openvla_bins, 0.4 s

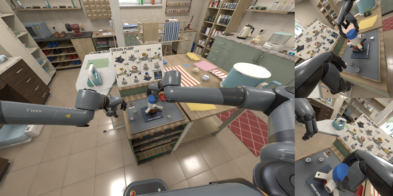R 35 1 619, -1 70 71, -55 -60 58, 51, tips 16 13 124, 27 80 125, 6 80 125, -14 42 56. L -158 79 564, 0 70 71, -45 64 -62, 42, tips 17 -17 123, 26 -76 124, 6 -76 124, -13 -40 67. Base. Head -6 46. Camera 620, 0 -70 -71

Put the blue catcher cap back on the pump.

128 132 132 128 128 128 95 128 128 128 128 128 128 128 128 128 128 128 128 128 128 128 128 128 128 111 128 128 128 128 128 128 128 128 128 128 128 128 128 128 128 128 128
